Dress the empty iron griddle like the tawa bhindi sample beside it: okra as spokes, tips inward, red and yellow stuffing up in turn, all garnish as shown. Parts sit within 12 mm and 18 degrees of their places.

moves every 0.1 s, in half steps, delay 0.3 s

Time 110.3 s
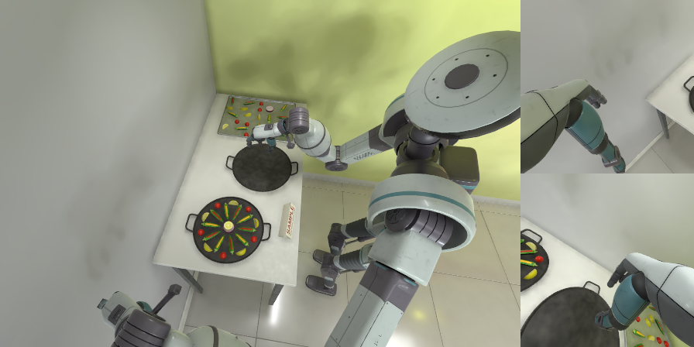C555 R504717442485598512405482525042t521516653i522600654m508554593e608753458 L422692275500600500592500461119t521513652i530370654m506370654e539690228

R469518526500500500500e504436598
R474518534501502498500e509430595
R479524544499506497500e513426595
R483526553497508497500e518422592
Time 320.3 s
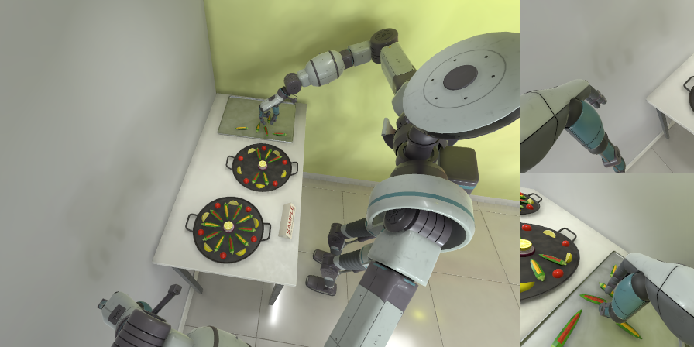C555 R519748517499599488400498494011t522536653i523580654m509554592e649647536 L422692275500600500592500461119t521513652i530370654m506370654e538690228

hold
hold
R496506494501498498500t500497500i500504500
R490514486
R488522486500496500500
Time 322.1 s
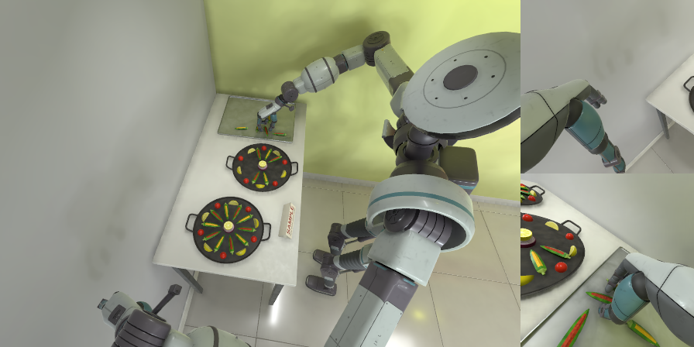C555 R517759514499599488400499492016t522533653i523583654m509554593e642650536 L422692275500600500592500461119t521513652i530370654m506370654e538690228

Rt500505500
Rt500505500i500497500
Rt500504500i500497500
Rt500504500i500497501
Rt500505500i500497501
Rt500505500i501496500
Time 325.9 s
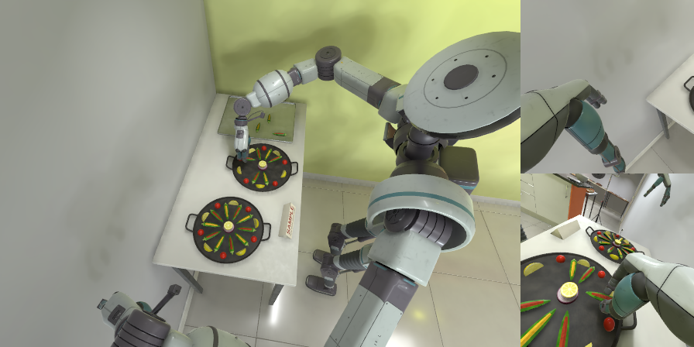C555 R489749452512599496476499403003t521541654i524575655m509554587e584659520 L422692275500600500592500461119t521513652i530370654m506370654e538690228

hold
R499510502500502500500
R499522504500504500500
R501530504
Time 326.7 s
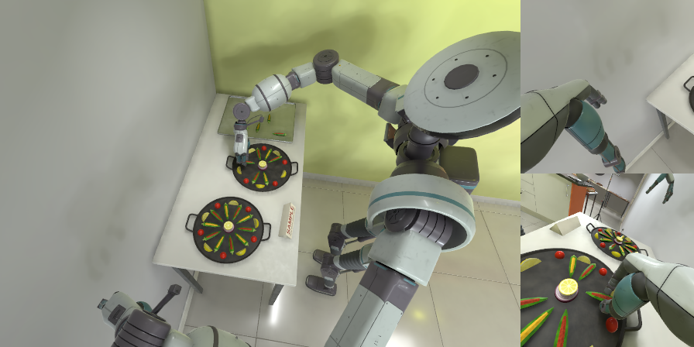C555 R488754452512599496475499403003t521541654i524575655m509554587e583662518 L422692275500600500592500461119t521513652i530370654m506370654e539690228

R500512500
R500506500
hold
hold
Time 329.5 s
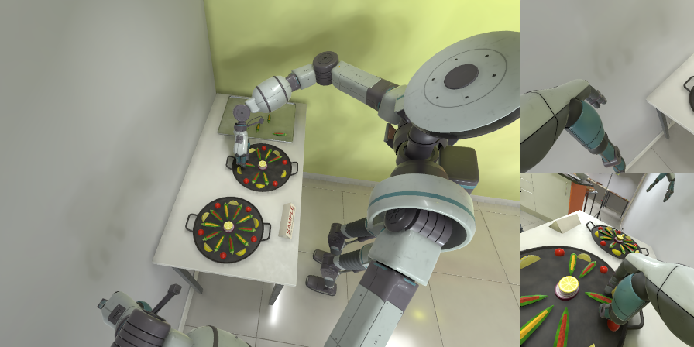C555 R488754453511599496475499403012t521535653i523580655m509554591e583664518 L422692275500600500592500461119t521513652i530370654m506370654e539690228

R488498614499492497500e498506499
R486500615501490498500e489506494
R486502613501490498500e480508489
R486498613502490501500e475506486
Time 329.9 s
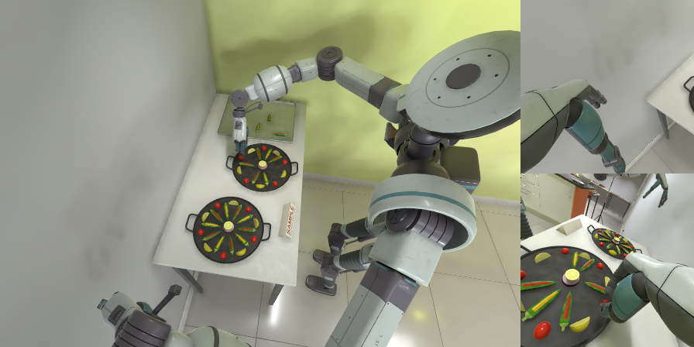C555 R487745468511599496478498402011t522536653i523580655m509554592e586660520 L422692275500600500592500461119t521513652i530370654m506370654e539690228

R488500614502490501500e467506479
R486500613502490501500e459508472
R488504608503492499500e448512466
R489510593503494499500e445516461
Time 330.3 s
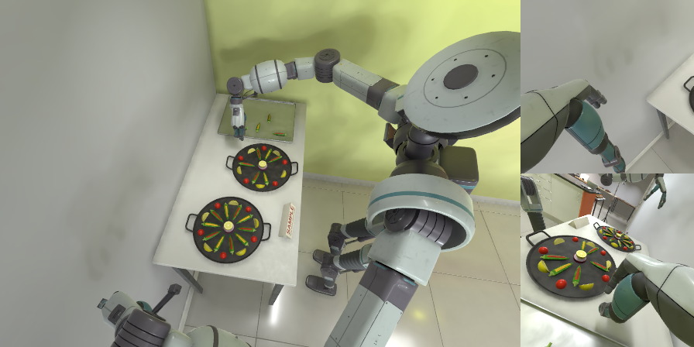C555 R484745492512599496485498401011t522536653i523580655m509554593e583662518 L422692275500600500592500461119t521513652i530370654m506370654e539690228

R489518572503496499500e447518457
R493520546
R498514520504498499500
hold
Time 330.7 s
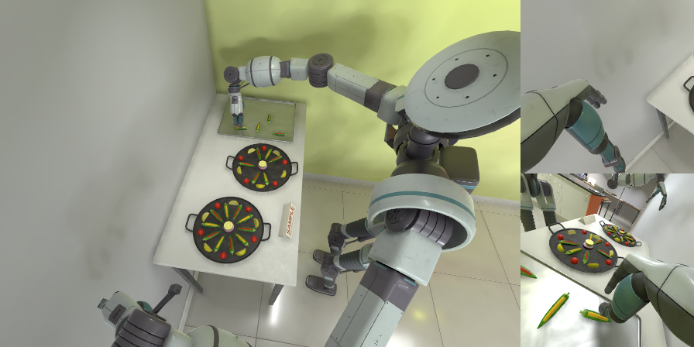C555 R481746514512599496490497401011t522536653i523580655m509554593e574664512 L422692275500600500592500461119t521513652i530370654m506370654e539690228

hold
hold
R504508493t500497500i500503500
R508514488
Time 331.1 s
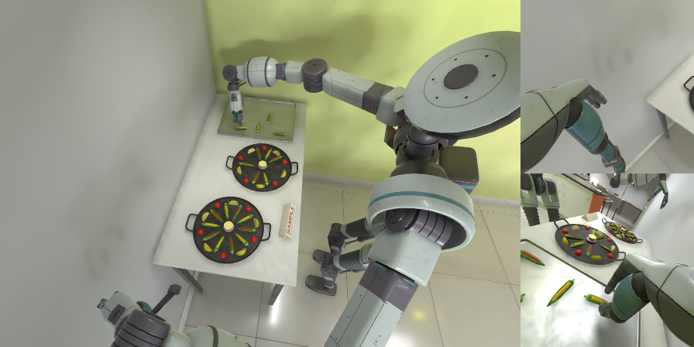C555 R480748520512599497492498400011t522536653i523580655m509554593e569667507 L422692275500600500592500461119t521513652i530370654m506370654e539690228

R513522487
R510528489
R507532492
R501532496
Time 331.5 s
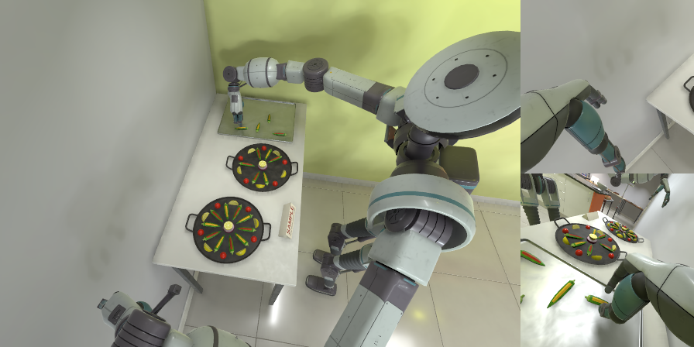C555 R481750519512599498492499400014t521534653i523582655m509554593e571667509 L422692275500600500592500461119t521513652i530370654m506370654e539690228

R498526499
R498520499
R500516500
R502510501
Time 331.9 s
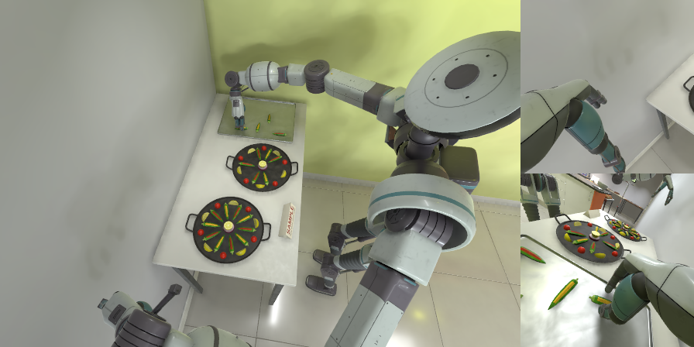C555 R483756517512599498492499400015t521533653i523583655m509554593e572670509 L422692275500600500592500461119t521513652i530370654m506370654e539690228

hold
hold
hold
hold
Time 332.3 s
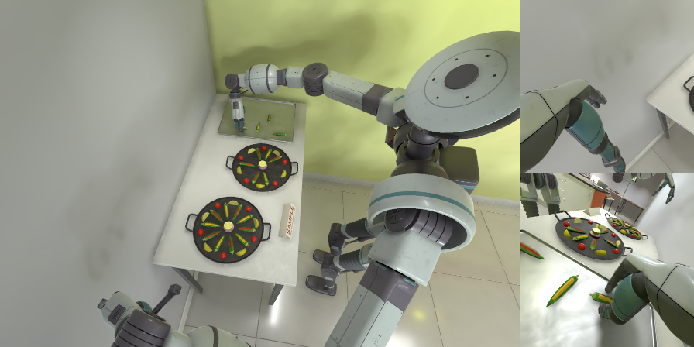C555 R482759517512599498492499400015t521533653i523583655m509554593e571672507 L422692275500600500592500461119t521513652i530370654m506370654e539690228

Rt501501501i500498500
Rt500505501i500494500
hold
Rt501506500i501494500
R500506500t501508499i501494500
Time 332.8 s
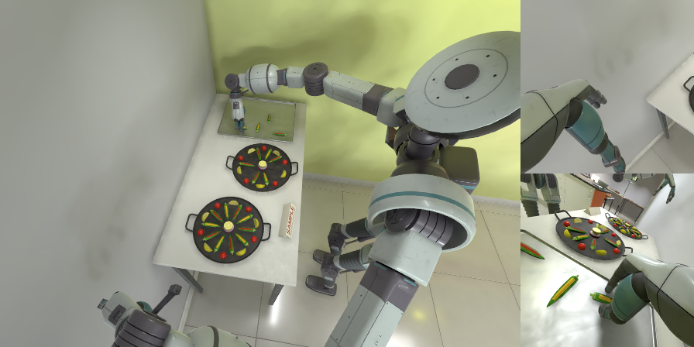C555 R482759517512599498492499400014t521533653i523582655m509554593e571672508 L422692275500600500592500461119t521513652i530370654m506370654e539690228

Rt501508499i501494500
Rt500507499i500494500
Rt500504499i500497499m500500499
R500502500t500505498i500496498m500500497
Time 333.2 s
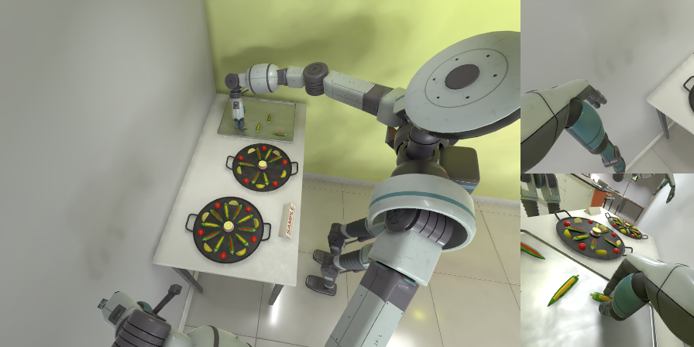C555 R482758517512599498492499400006t521538654i524574655m509554593e571672508 L422692275500600500592500461119t521513652i530370654m506370654e539690228

R500490500i501497498m500499496
R501472498m500500496
R508448488m500500496e526462530
R519438473
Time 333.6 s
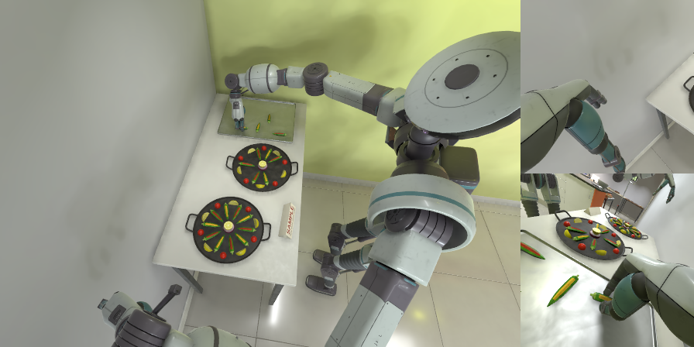C555 R482758517512599498492499400004t521539653i524573655m509554591e571672508 L422692275500600500592500461119t521513652i530370654m506370654e539690228

R536448449500502500500
R552468424498504499500
R560484412498504499500e586476551
R563492409498506499500e579478542
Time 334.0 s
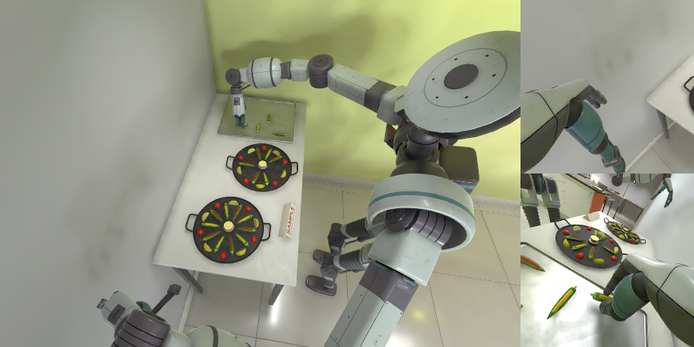C555 R485748514512599498492499400004t521540653i524574655m509554587e577665513 L422692275500600500592500461119t521513652i530370654m506370654e539690228

R564498407496506499500e571486534
R562500407496506501500e565492527
R562502407498508499500e560494524
R561500408498508499500e555494520
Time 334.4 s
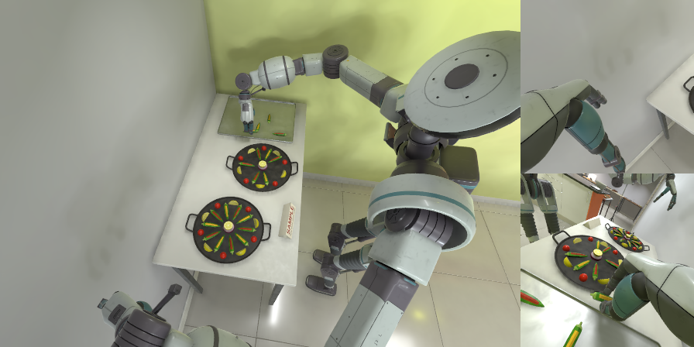C555 R497745496512599499488500401004t521540653i524574655m509554586e593660524 L422692275500600500592500461119t521513652i530370654m506370654e539690228

R563502409496506499500e549496516
R561500408496506501500e544494514
R562500407498506499500e538494512
R564502407498506499500t501503500m500500499e533496509
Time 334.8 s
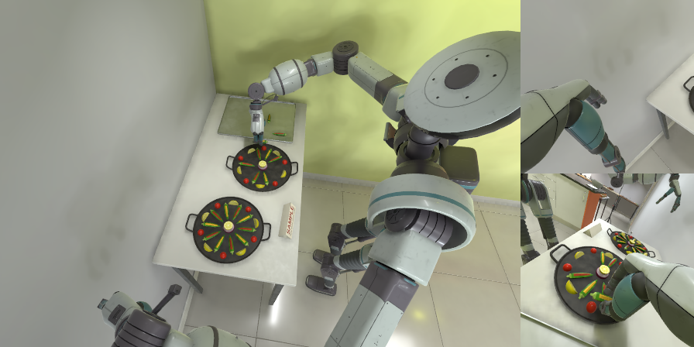C555 R510745477512599498483500401004t521540653i524574655m509554586e605658529 L422692275500600500592500461119t521513652i530370654m506370654e539690228

R558502412498506499500e527498507
R553508421e520500504
R543522438498502499500e510508503
R526524460
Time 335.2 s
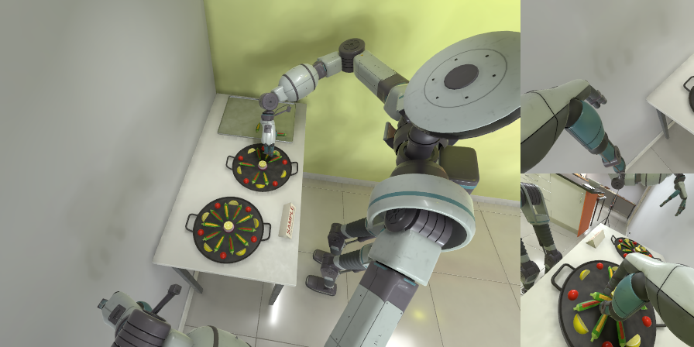C555 R523745458512599497479499402004t521539653i524573655m509554586e613656532 L422692275500600500592500461119t521513652i530370654m506370654e539690228

R515520480498502499500
hold
hold
hold
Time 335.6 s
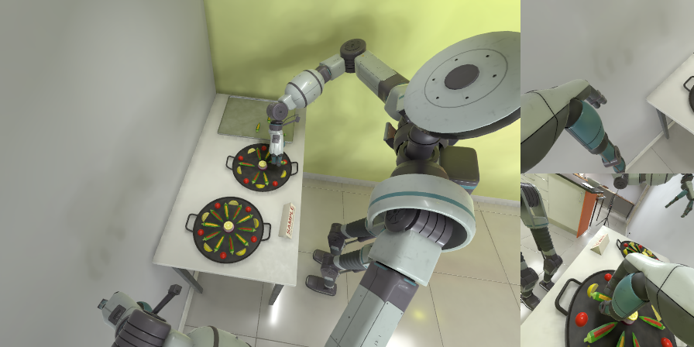C555 R532750447512599496478499403004t521539654i524573655m509554586e615657532 L422692275500600500592500461119t521513652i530370654m506370654e539690228

R500512500
R501522503500498500500
R501530503
R499530502
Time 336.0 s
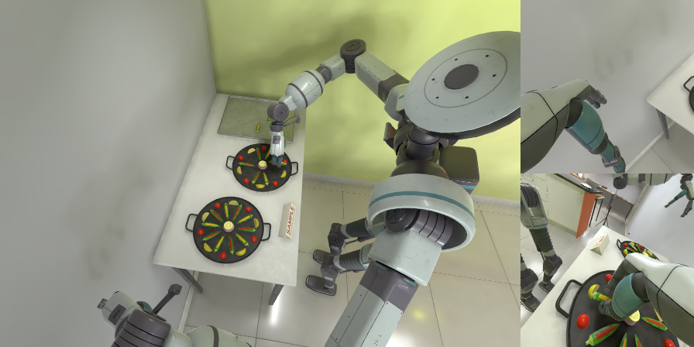C555 R532750447512599496477499403004t521539654i524573655m509554586e616658532 L422692275500600500592500461119t521513652i530370654m506370654e539690228

R500528500
R500522500
R500516500
R500510500
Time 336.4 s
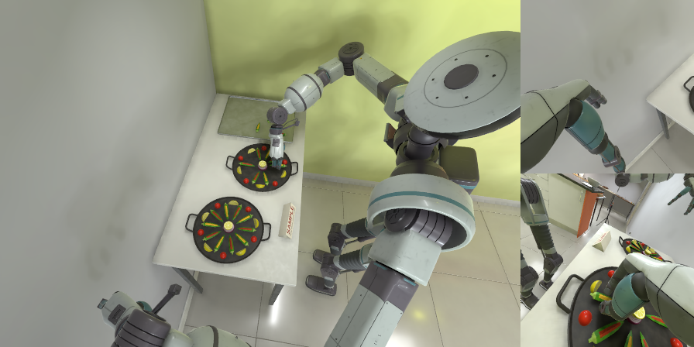C555 R532756447512599496478498403004t521539654i524573655m509554586e615660532 L422692275500600500592500461119t521513652i530370654m506370654e539690228

R500506500
hold
hold
hold
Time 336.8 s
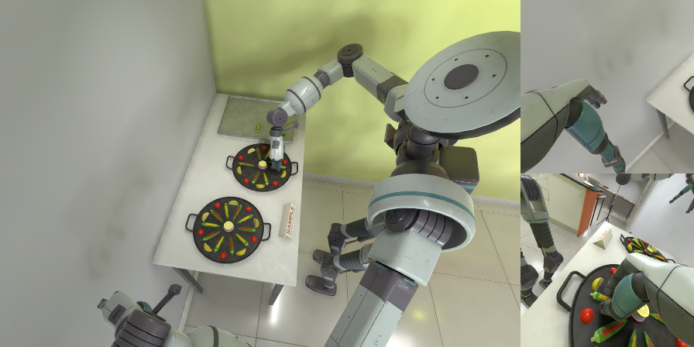C555 R532758447512599496478499402004t521539654i524573655m509554586e614662531 L422692275500600500592500461119t521513652i530370654m506370654e539690228

R500500500
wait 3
Ri500497499
Rt500501500i500499500
Rt500499500i500501500
hold
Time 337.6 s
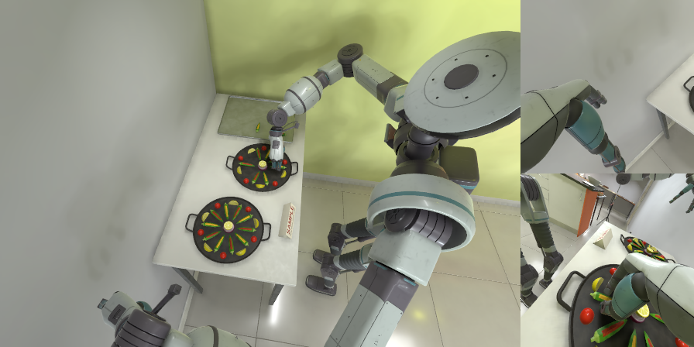C555 R532758447512599496478499402004t521539654i524573655m509554586e614662531 L422692275500600500592500461119t521513652i530370654m506370654e539690228

Rt500499500i500501500
Rt500499500i500501500
Rt500497500i500503500
Rt500495500i499504500
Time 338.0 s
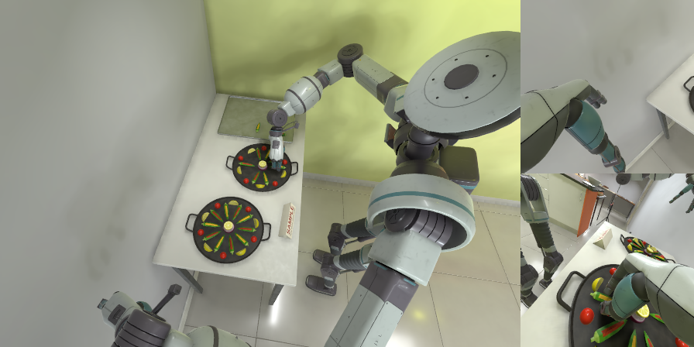C555 R532758447512599496478499402006t521538654i524575655m509554586e614662531 L422692275500600500592500461119t521513652i530370654m506370654e539690228

Rt500494500
Ri500501500
hold
R500488500t501498500
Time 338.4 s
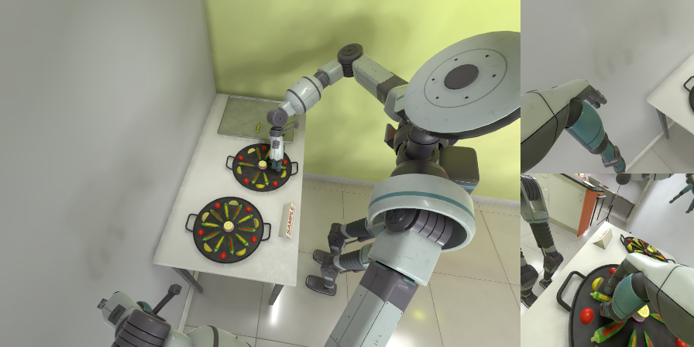C555 R532758447512599496478499402011t521535654i524578655m509554586e614662531 L422692275500600500592500461119t521513652i530370654m506370654e539690228

R499472502t501499500
R498450514500496500500t500502500i499501500m500500503
R498440531500490500500t500504500m500499504
R494450557500480500500m500499504e507478504
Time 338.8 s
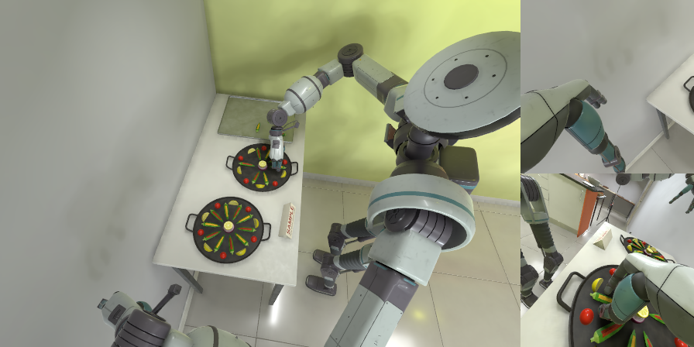C555 R532757447512599496478499403015t522532654i524579655m509554586e615662532 L422692275500600500592500461119t521513652i530370654m506370654e539690228

R491470579500470500500m500500503e496484501
R487486584500464500500m500501503e484494497
R489496580501462498500t499501500e475500494
R489502572501460498500e467500491
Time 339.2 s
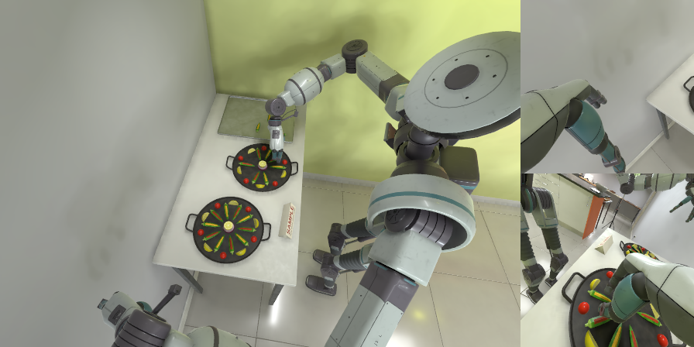C555 R531746455511599497488499401011t522535654i523580655m509553590e617658533 L422692275500600500592500461119t521513652i530370654m506370654e539690228

R491502566501462498500
R492500565503462499500m499500501
R493504561503462499500
R493502561503460499500
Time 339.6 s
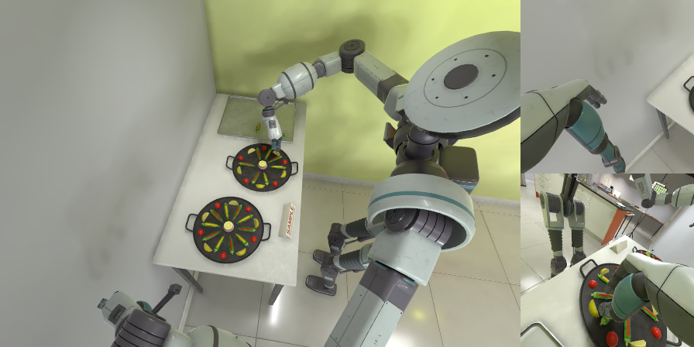C555 R529745472512599499515498401011t521536654i523580655m509554592e614657532 L422692275500600500592500461119t521513652i530370654m506370654e539690228

R493502561503460499500e463494490
R492502558503462499500e463492490
R492502558503462499500e466494489
R492502558503462499500e468496488
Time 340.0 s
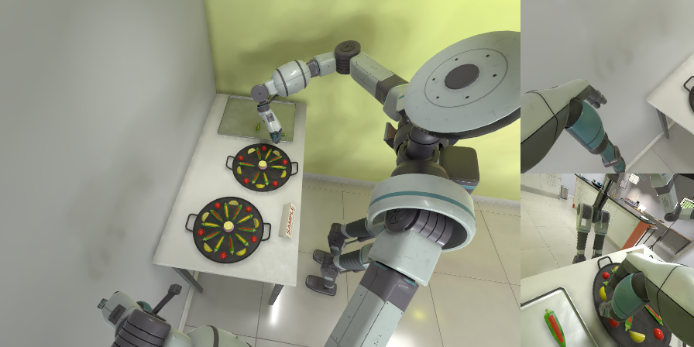C555 R527745484511599503541498409011t521536654i523580655m508554593e608658530 L422692275500600500592500461119t521513652i530370654m506370654e539690228

R493502559503462499500e470494488
R493504559503462499500
R493502561502460501500
R492502563502460501500
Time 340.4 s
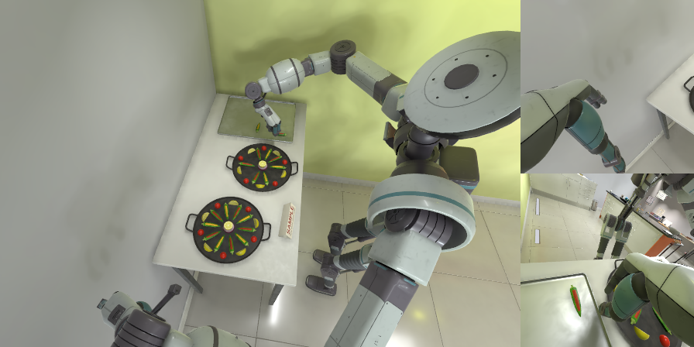C555 R525745497510599506563498423011t521536654i523580655m508554593e602656528 L422692275500600500592500461119t521513652i530370654m506370654e539690228

R494502565503462499500
R492502569503462499500e477490493
R492502575503462499500e481486494
R491502579502462501500e483490494
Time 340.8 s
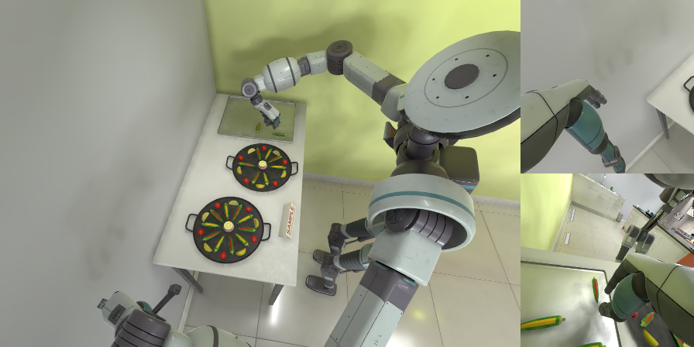C555 R524745509508599508582498443011t521536654i523580655m508554593e598656526 L422692275500600500592500461119t521513652i530370654m506370654e539690228

R490504581502464501500e485494493
R492510571502472501500
R495520555504482499500
R496520530504490499500
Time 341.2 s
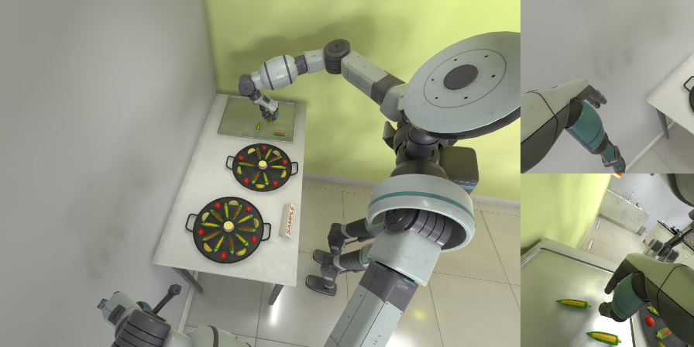C555 R522745525506599510594498466011t521536654i523580655m508554593e594654525 L422692275500600500592500461119t521513652i530370654m506370654e539690228

hold
hold
hold
R507508504i500501500
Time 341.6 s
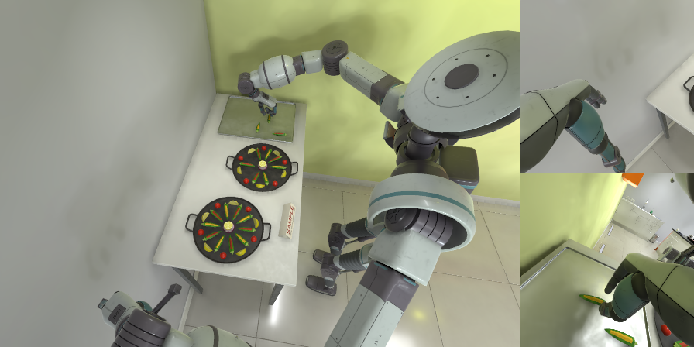C555 R520748535505599511597498477011t521536654i523580655m508554593e592655524 L422692275500600500592500461119t521513652i530370654m506370654e539690228

R513516511t500497500i499503500
R515524511500498500500
R511528510
R507530504i500501500
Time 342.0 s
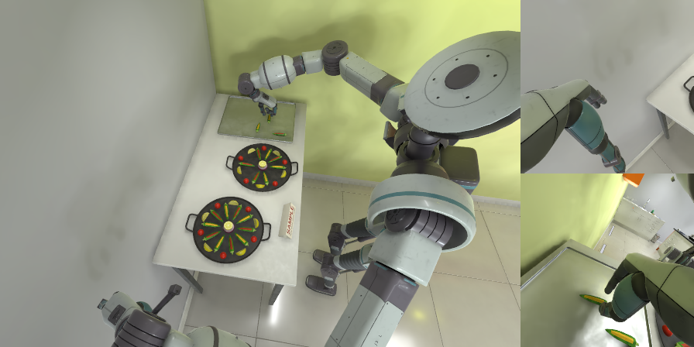C555 R521749535505599512597498478011t521536654i523580655m508554593e592655524 L422692275500600500592500461119t521513652i530370654m506370654e539690228

R504530501
R500526500
R500520500
R498514499
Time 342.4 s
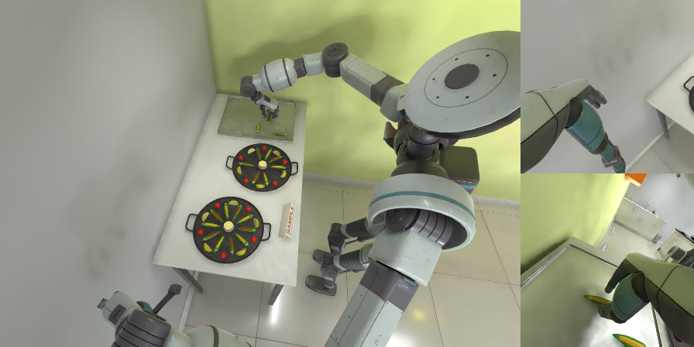C555 R523755537504599512598498478015t521533654i523582655m508554593e593658524 L422692275500600500592500461119t521513652i530370654m506370654e539690228

R500510500e494498498
R500506500
hold
Rt500499500
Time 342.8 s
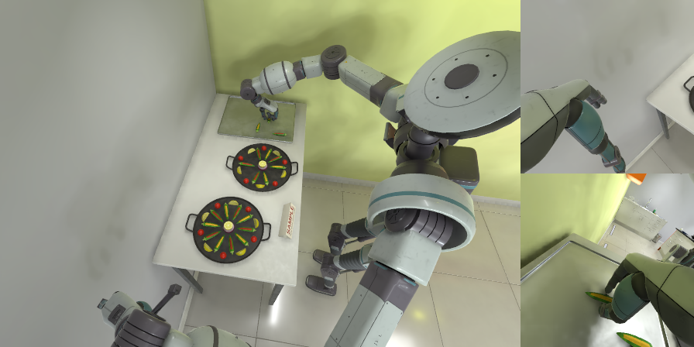C555 R523758537504599512598498478014t521534653i523582655m508554593e593660524 L422692275500600500592500461119t521513652i530370654m506370654e539690228

hold
Rt500502500i500497500
Rt500505500i501494500
R502504501i501494500
Rt500505500i501494500
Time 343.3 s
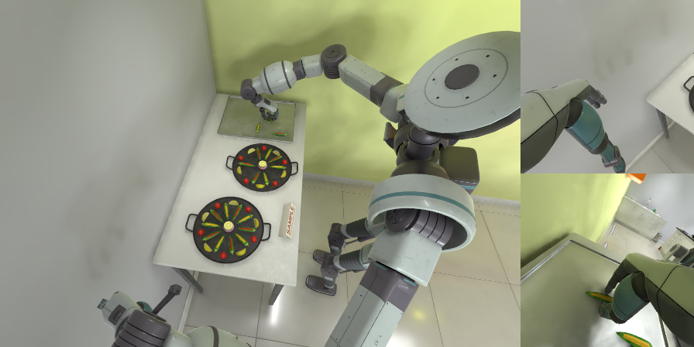C555 R523759537504599512598499478014t521534653i523582655m508554593e592659524 L422692275500600500592500461119t521513652i530370654m506370654e539690228

R502504501t500505500i501494500
Rt500506500i500494500
Rt500503500
Rt500505498i500496498m500500499
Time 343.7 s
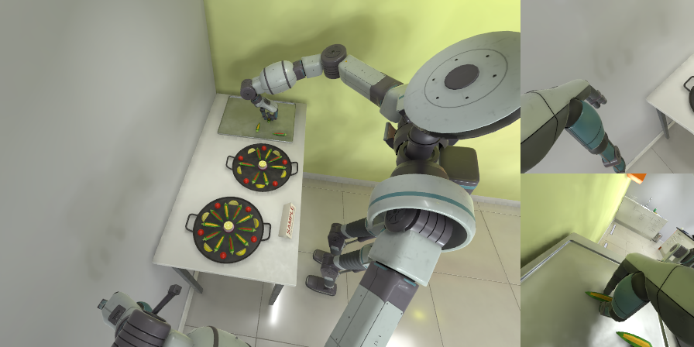C555 R523758537504599512598499478007t521537654i524575655m508554593e592659524 L422692275500600500592500461119t521513652i530370654m506370654e539690228

Rm501500496
R502504501
R502498501m500500496
R502486501m500500496
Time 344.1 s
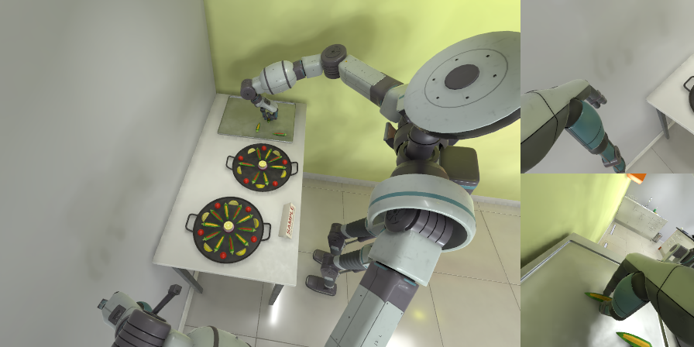C555 R523758537504599512598499478005t521538654i524572655m508554592e592659524 L422692275500600500592500461119t521513652i530370654m506370654e539690228

R499470497
R492450485500508500500
R488440471500516500500
R481450456498526499500e492482498
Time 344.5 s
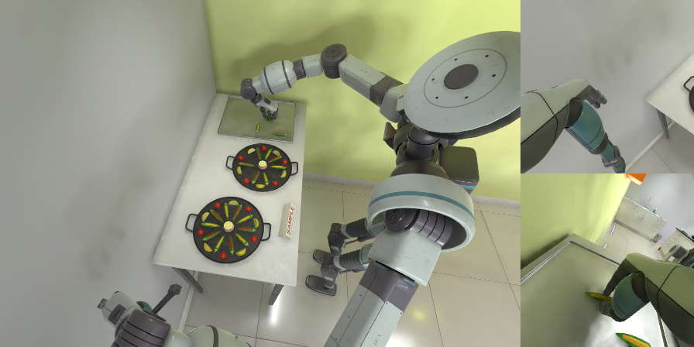C555 R523757537504599512598499478005t521538653i524573655m509554587e593659524 L422692275500600500592500461119t521513652i530370654m506370654e539690228

R477470448498534499500
R477488448499538497500
R478498451499540497500
R479500453498540499500
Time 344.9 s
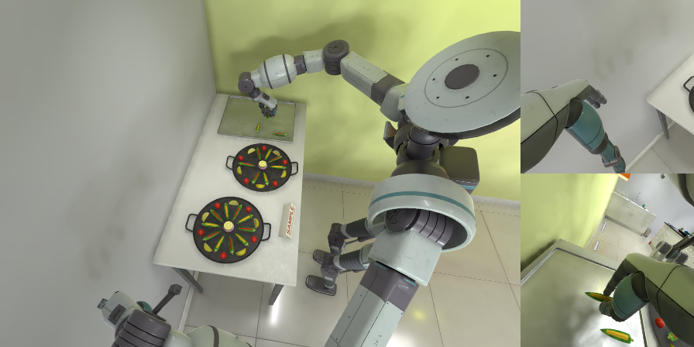C555 R520746530505599511594499465005t521539653i524573655m509554586e593655524 L422692275500600500592500461119t521513652i530370654m506370654e539690228

R482502458499540502500
R483500461499538502500e500504500
R485502462498538499500e502504501
R483500463498540499500e504506501
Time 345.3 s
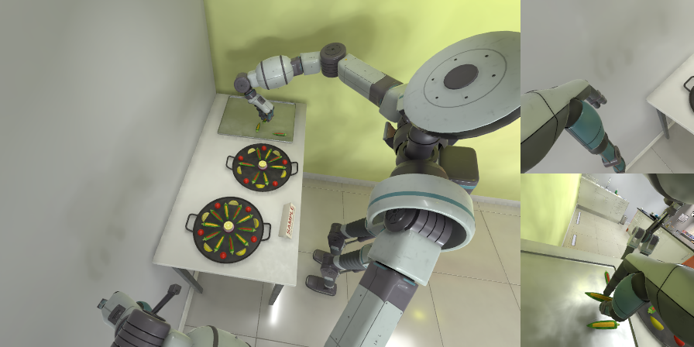C555 R516745520509599509580498441005t521539653i524573655m509554586e590657523 L422692275500600500592500461119t521513652i530370654m506370654e539690228

R483502463499540502500e510508503
R484500465499538502500e515506505
R486502466497538501500e516506507
R488504467497540501500e516508509
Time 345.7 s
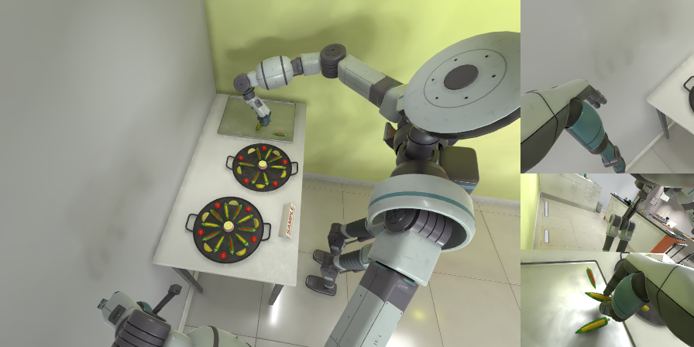C555 R513745511511599507561498421005t521539653i524573655m509554586e590658523 L422692275500600500592500461119t521513652i530370654m506370654e539690228

R486500466499540502500
R484498465499540502500
R486502466498540499500
R486502466497538501500
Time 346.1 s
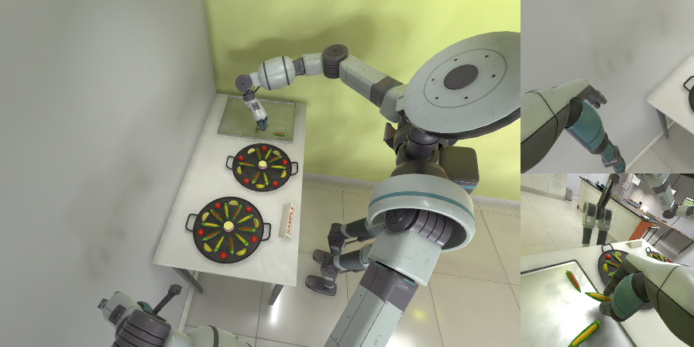C555 R510745504512599503537499407005t521539653i524573655m509554586e593659524 L422692275500600500592500461119t521513652i530370654m506370654e539691228

R485500468499538502500e528498511
R486502466499540502500e528494511
R486500466499540502500
R486500464499540502500
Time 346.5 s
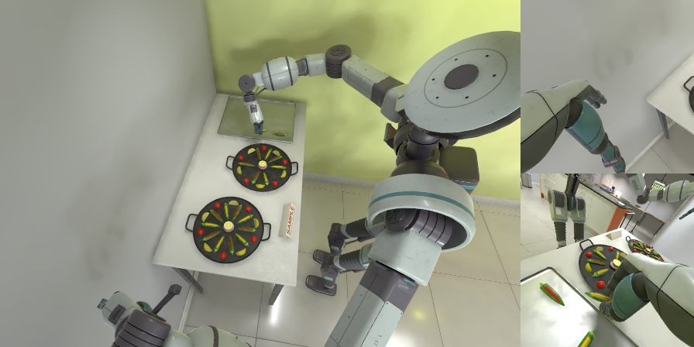C555 R507745496513599500510498401005t521539653i524573655m509554586e597660526 L422692275500600500592500461119t521513652i530370654m506370654e539690228

R486502464499540502500
R485500463499538502500
R483500463499538502500e522492509
R483500461499540502500e522488509
